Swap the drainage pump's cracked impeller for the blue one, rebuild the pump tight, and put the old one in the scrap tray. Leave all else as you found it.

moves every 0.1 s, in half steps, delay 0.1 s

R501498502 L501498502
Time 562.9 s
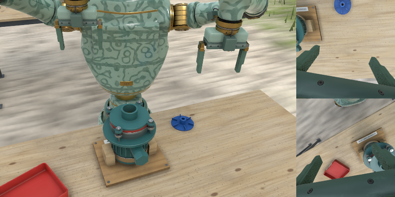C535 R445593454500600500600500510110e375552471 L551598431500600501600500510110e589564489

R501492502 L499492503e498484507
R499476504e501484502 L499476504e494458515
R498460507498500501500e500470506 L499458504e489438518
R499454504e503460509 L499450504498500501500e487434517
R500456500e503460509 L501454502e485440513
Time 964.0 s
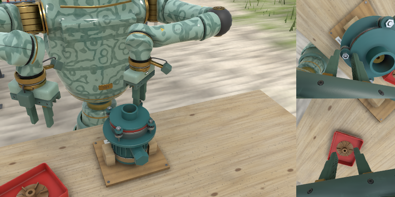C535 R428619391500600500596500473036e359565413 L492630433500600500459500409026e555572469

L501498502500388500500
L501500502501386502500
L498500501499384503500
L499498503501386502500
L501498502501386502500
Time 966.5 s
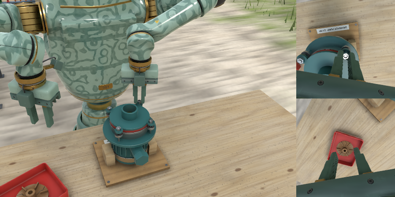C535 R428619391500600500596500473036e359565413 L492630433500600500600500490012e548549471

L498500501499614498500
L498500501499614498500
L498500501499614498500
L498500501499614498500
L498500501499616498500
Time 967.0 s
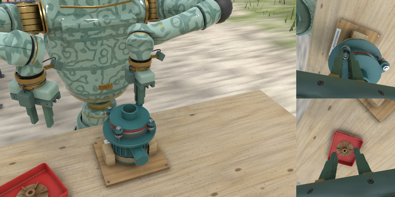C535 R428619391500600500596500473036e359565413 L492630433500600500537500407012e553561470

L498500501500614500500
L498500501500614500500
L498500501499614498500
L498500501499614498500
L498500501499614498500e501550497
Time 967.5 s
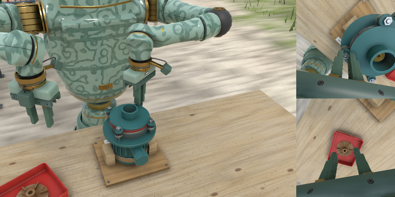C535 R428619391500600500596500473036e359565413 L492630433500600500435500424012e555573469

L498500501500614500500
L499500503500614500500
L499500503500614500500
L499500503501614497500
L499500503501614497500e489546497
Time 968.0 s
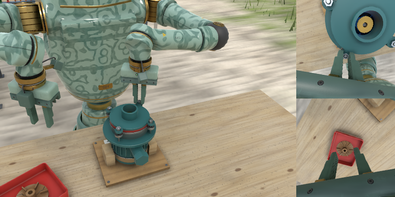C535 R428619391500600500596500473036e359564413 L492630432500600500403500523012e555585468

L499500503500614500500
L499500503500614500500
L499500503500588500500
L501500502500544500500
hold
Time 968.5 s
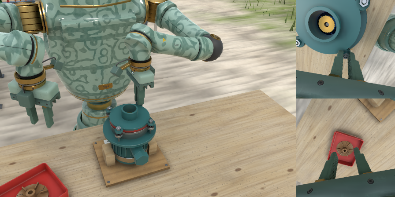C535 R428619391500600500596500473036e359564413 L492630432500600500461500592012e552595468

hold
L501500502500498500514
hold
hold
L498500501
L498500501500492500500
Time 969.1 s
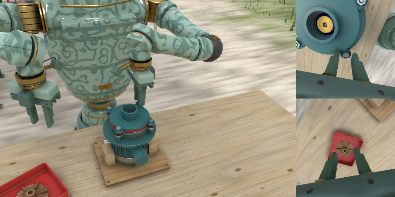C535 R428619391500600500596500474036e359564413 L492630433500600500462500592026e552596468

L498498501500452500500
L501498502500408500500e510470499
L501500502501390502500
L500500500499388503500
L500498500498386501500
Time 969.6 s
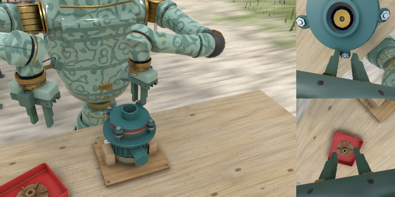C535 R428619391500600500596500473036e359565413 L492631433500600500418500557026e553590468

L499498503500386500500
L499498503501386502500
L500498500499384503500e503464503
L500498500499386503500
L501498502501388502500
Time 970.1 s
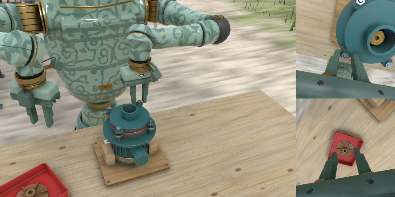C535 R428619391500600500596500473036e359564413 L492631432500600500412500452026e555578468

L501498502501388502500
L500498500500386500500
L500498500500386500500
L501498502501386502500
L499498503499386503500
